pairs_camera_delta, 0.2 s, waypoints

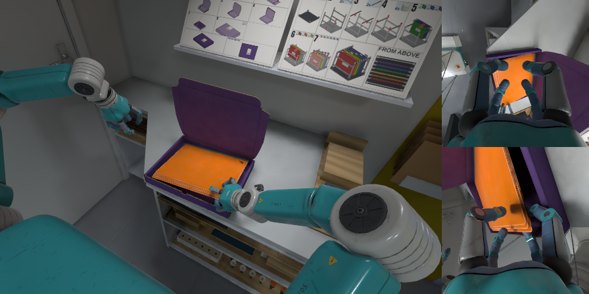R 0 157 745, -41 5 91, -41 88 -24, 41, tips 0 -29 122, 27 0 124, 0 26 124, -29 0 122. L -296 -73 719, 11 43 90, -37 -82 44, 36, tips 0 25 123, 25 0 123, 0 -25 123, -25 0 123. Base. Camera 678, 6 -74 -67

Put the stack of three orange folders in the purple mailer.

R: position x=+0 y=+0 z=-1 rotation rx=-0.1 ry=+0.1 rz=+0.0 grip=+33 thumb thumb_x=+0 thumb_y=-13 thumb_z=+1 index index_x=+28 index_y=+0 index_z=-6 middle middle_x=+0 middle_y=+17 middle_z=-1 ring ring_x=-14 ring_y=+0 ring_z=+1 | L: position x=+0 y=+0 z=+0 grip=-1 thumb thumb_x=+0 thumb_y=+0 thumb_z=+0 index index_x=+0 index_y=+0 index_z=+0 middle middle_x=+0 middle_y=+0 middle_z=+0 ring ring_x=+0 ring_y=+0 ring_z=+0 | base forward=+0 left=+0 turn_left=+0.0
